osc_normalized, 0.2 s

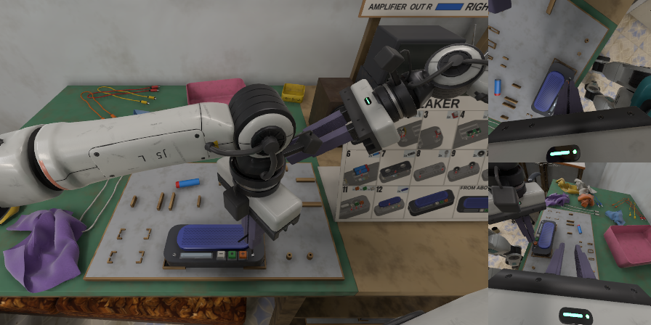R 440 -232 213, 31 71 -63, 93 -37 4, 26. L 337 -111 121, 0 0 -100, -95 -32 0, 2. Base. Head -19 45. Camera 147 -27 525, 67 -23 -71, -33 -94 0

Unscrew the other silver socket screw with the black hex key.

[0.000, 0.000, 0.000, 0.000, 0.000, 0.000, 0.59, 0.000, 0.000, 0.000, 0.000, -0.002, -0.624, 1.00, 0.000, 0.000, 0.000, 0.000, 0.000]
